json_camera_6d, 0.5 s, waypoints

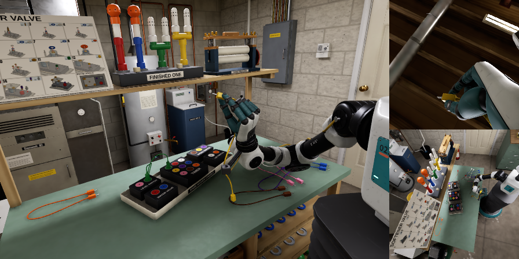R 80 -82 588, -60 -80 -5, 33 -19 -93, 3, tips 15 33 125, 16 57 127, 7 45 63, -10 43 56, -22 42 51. Base. Camera 547, -6 -94 -32
{"arm": {"position": [0.080, -0.082, 0.588], "rotation": [-0.729, 0.572, -0.376, 0.329, -0.188, -0.925], "gripper": 0.003, "thumb": [0.015, 0.033, 0.125], "index": [0.016, 0.057, 0.127], "middle": [0.007, 0.045, 0.063], "ring": [-0.010, 0.043, 0.056], "little": [-0.022, 0.042, 0.051]}, "base": [0.000, 0.000, 0.000]}

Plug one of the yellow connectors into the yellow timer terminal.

{"arm": {"position": [0.021, -0.088, 0.703], "rotation": [-0.949, 0.268, -0.168, 0.052, -0.392, -0.919], "gripper": 0.000, "thumb": [0.016, 0.050, 0.119], "index": [0.019, 0.038, 0.119], "middle": [0.007, 0.044, 0.064], "ring": [-0.011, 0.042, 0.057], "little": [-0.021, 0.042, 0.051]}, "base": [0.000, 0.000, 0.000]}
